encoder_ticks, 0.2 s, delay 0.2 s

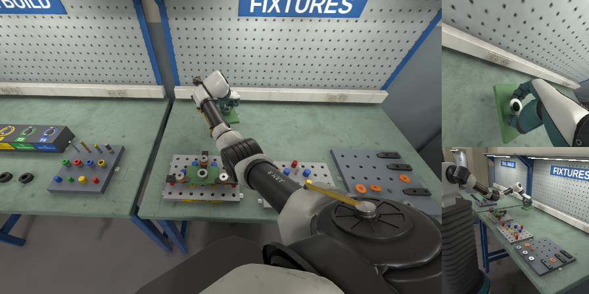R joints 50 9 47 -25 -76 56, 639 -404 981, 0 0 -100, 50 -87 0, 31, tips 15 25 124, 24 71 125, 6 71 125, -10 43 56, -22 42 51. Torso joints 437. Base. Head -30 50. Camera 61 -43 1535, 55 -32 -77, -50 -87 0
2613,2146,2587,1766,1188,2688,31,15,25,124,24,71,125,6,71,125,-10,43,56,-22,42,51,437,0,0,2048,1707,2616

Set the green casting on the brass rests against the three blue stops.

2616,2147,2596,1766,1178,2682,16,18,53,114,21,55,120,6,58,120,-10,43,56,-21,41,52,437,0,0,2048,1708,2616
